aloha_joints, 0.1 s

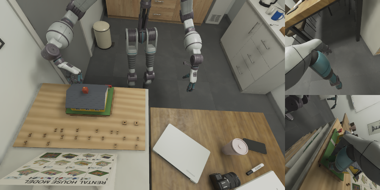R joints -31 34 37 110 89 -67 -112, 318 -556 817, 47 -12 -87, 24 97 0, 12, tips 21 35 153, 23 80 154, 9 55 79. L joints -25 28 6 109 29 -46 7, 304 390 620, -14 -9 -99, -99 -3 15, 119, tips 22 14 152, 30 -130 154, 6 -130 154. Torso joints 555. Base. Camera 964 -267 1661, -49 17 -85, 20 98 8
[-0.438, 0.487, 0.106, 1.901, 0.507, -0.797, 0.114, 1.00, 0.022, 0.014, 0.152, 0.030, -0.130, 0.154, 0.006, -0.130, 0.154, -0.534, 0.594, 0.651, 1.919, 1.558, -1.176, -1.948, 0.10, 0.021, 0.035, 0.153, 0.023, 0.080, 0.154, 0.009, 0.055, 0.079, 0.555, 0.000, 0.000, 0.000]

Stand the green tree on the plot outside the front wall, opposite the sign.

[-0.438, 0.487, 0.107, 1.901, 0.508, -0.797, 0.113, 1.00, 0.022, 0.014, 0.152, 0.030, -0.130, 0.154, 0.006, -0.130, 0.154, -0.529, 0.605, 0.645, 1.912, 1.560, -1.184, -1.931, 0.00, 0.022, 0.037, 0.153, 0.023, 0.078, 0.154, 0.009, 0.055, 0.078, 0.555, 0.000, 0.000, 0.000]
